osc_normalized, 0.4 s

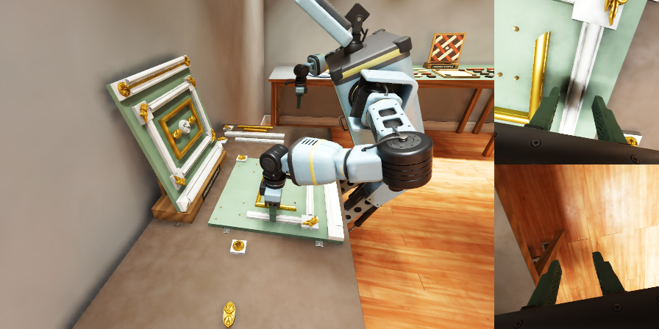R 299 -452 98, 1 0 -100, 3 -100 0, 44. L 346 484 52, 1 0 -100, 1 100 0, 45. Base. Camera 285 1068 623, 20 -82 -54, -98 -21 -5

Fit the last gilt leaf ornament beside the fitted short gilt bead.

[0.000, 0.000, 0.000, 0.000, 0.000, 0.000, 0.20, 0.031, 0.044, 0.157, 0.001, -0.005, -0.365, 0.14, 0.000, 0.000, 0.000]
